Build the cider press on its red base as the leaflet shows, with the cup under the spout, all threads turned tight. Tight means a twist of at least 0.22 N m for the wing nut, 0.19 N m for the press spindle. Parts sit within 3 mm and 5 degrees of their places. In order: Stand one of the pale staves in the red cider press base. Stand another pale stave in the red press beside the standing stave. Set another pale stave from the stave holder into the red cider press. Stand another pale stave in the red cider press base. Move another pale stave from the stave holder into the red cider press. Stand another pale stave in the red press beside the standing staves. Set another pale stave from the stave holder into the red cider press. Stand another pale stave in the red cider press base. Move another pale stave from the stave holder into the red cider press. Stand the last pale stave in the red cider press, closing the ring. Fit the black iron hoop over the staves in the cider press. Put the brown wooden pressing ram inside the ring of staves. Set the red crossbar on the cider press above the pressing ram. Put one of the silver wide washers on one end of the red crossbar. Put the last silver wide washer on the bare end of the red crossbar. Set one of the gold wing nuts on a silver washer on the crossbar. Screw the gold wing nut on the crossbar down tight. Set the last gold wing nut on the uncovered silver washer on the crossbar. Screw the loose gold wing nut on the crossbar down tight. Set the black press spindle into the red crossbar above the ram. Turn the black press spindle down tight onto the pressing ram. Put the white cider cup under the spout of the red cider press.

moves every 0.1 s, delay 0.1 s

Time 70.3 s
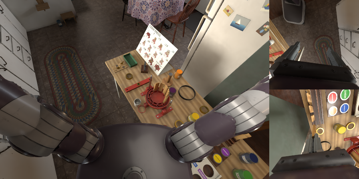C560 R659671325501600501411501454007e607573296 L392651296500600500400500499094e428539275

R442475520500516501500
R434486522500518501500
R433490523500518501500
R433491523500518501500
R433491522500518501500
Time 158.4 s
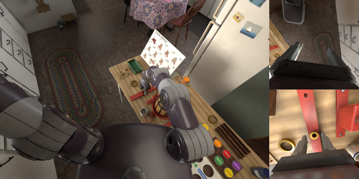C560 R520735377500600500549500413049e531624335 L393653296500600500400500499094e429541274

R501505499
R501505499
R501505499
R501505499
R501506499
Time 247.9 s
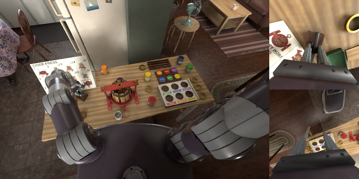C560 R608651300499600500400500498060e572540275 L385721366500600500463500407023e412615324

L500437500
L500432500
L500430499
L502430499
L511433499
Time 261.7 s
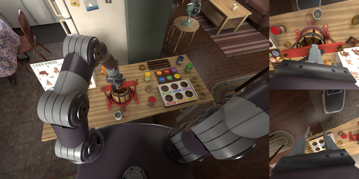C560 R608651300499600501400499498060e571540276 L467679355501600500400501510000e461565317

L495500543
L517500541
L536501525
L544500505501499501500
L538500488
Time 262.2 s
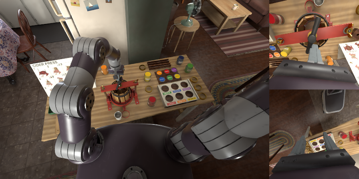C560 R608651300499600500400499498060e571540275 L476679370500600499400500509000e467573323

L526499479
L513499478
L505499481
L501500484
L499501485
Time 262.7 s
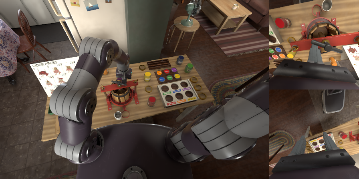C560 R608651299499600500400499498060e571540275 L484679362499600501400499509000e471569318

L499500488
L499500489498500500500
hold
L497501490
R497499498500500500512 L496499491
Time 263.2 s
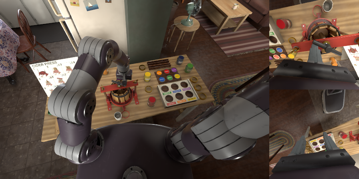C560 R608651299499600500400499498060e571540274 L484679361500600502400500509000e471568317

R489502502 L494493494
R477506507 L493483497
R461510514 L492468498
R447514520 L489456495
R439518525 L479464487
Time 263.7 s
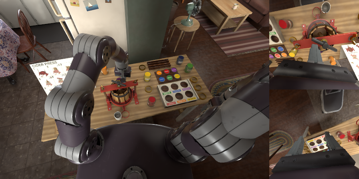C560 R594656306500600500400500498072e566541279 L482668362500600501400500509000e468562315

R438521529 L466476478499499500500
R437521530 L454485470499498500500
R437520528 L447489463
R435520526 L444490459498498501500
R434521523502499501500 L443490457498498501500
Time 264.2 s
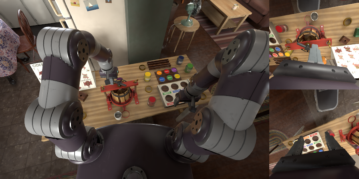C560 R562667320501600499400501498072e555546293 L460660346500600500400500507000e456550301

R434521520 L443491457499498501500
R434522518 L443491458499498501500
R433523514 L443491458499498501500
R432524509 L444491458499498501500
R432524504 L444491458498498501500
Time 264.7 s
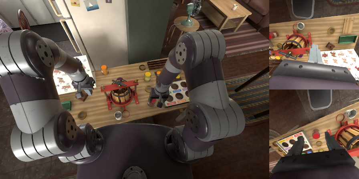C560 R528679328501600500400501497072e535556306 L432655325501600500400501503000e445543285

R432524500 L444491457498498501500
R433524495 L444491457
R433525492 L445491457499498501500
R434525490 L447491459498498501500
R434525489 L452492462498498502500
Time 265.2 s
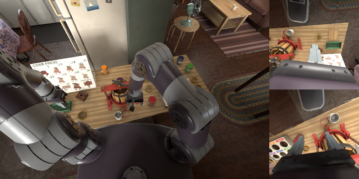C560 R494692326501600501400501497072e510570307 L404651305501600499400501500000e436541276

R437528488 L463494470
R443531489 L476496479
R459536492 L488497489
R474541495
R488545498500500501500
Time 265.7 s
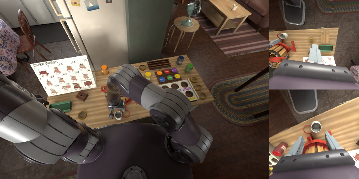C560 R469709321501600500400501497072e493589304 L393650296500600498400500499000e433541273

R496545499
R500537499
R501527499
R501515500
R501506500 L501499499500499500500
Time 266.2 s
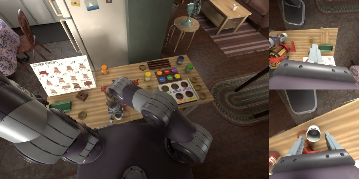C560 R468726321501600500400501497072e490605305 L393650296500600498400500499000e433541273

hold
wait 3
L502499499
L503499499
hold
hold
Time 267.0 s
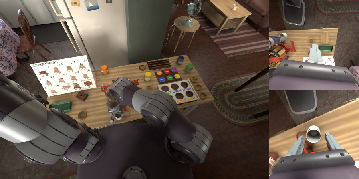C560 R468727321500600501400500497072e490605305 L393650296500600498400500498000e433541273

hold
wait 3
R502504501
R503511502499500501500
R503515501 L502499500
R502516500
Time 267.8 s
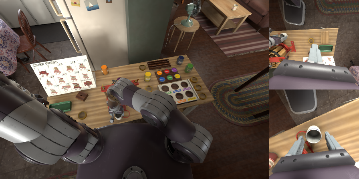C560 R468730322500600500400500497072e490609307 L393650296500600498400500498000e433541273

R501515500
R501512499
R501506499
hold
hold
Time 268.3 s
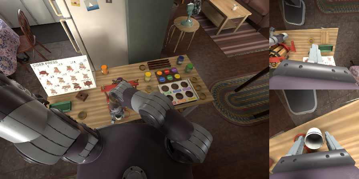C560 R468736322500600499400500497072e490614307 L393650296500600498400500498000e433541273

R501499500500500500482
hold
hold
hold
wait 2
R501489499
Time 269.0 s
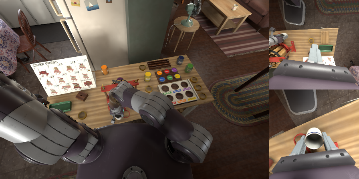C560 R468736322500600499400500497056e490614307 L393650296500600498400500498000e433541273

R501477499
R500460500
R500446500
R501437499
R501438498500497499500
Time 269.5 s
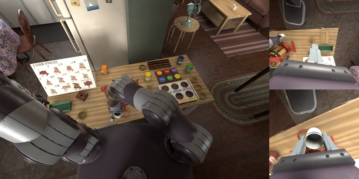C560 R468718322499600500400499497056e492594305 L393650296500600498400500498000e433541273

R501458495500483499500
R501482491500468499500
R501498490500461500500
R501505491500464500500
R501513494500478500500
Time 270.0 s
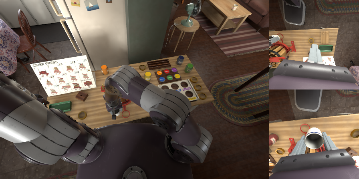C560 R468704319499600500411499454056e493584302 L393650296500600498400500498000e433541273

R502517497
R502512499500499500500
R501504500
hold
hold
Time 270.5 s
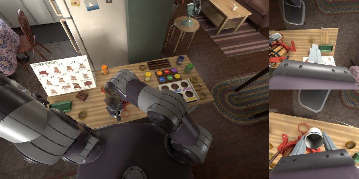C560 R469710318500600500418500443056e492589302 L393650296500600498400500498000e433541273

R501499499
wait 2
R508507501500504500500
R516517504499508500500
R525527506499513500500
R529532508500515500500
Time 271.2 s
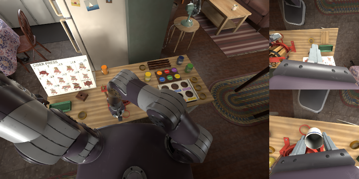C560 R474716320500600499412499452056e494594306 L393650296500600498400500498000e433541273

R527533507500513500500
R520530505500509500500
R513526503500505500500
R508523502
R504514504
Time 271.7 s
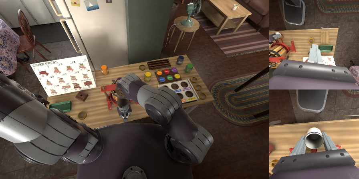C560 R483732322500600498406499466056e497608311 L393650296500600498400500498000e433541273

R501505507
R498499510
R498499510
R499499507
hold
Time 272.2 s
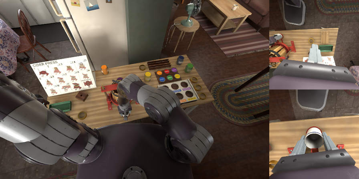C560 R482734327500600499406499466056e498610313 L393650296500600498400500498000e433541273

R501502500
R501504499
hold
R500500499
hold
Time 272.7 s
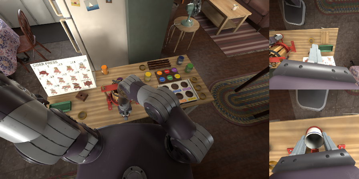C560 R482735327500600499406500466056e498611313 L393650296500600498400500498000e433541273

hold
R501501499
R501503499500500500524
hold
hold
hold
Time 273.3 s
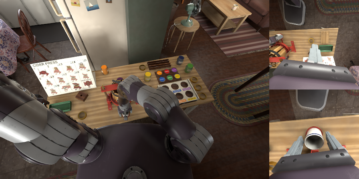C560 R482736327500600499406500466080e497612313 L393650296500600498400500498000e433541273

R501498499
R501491500
R501481499
R501468498
R502459496
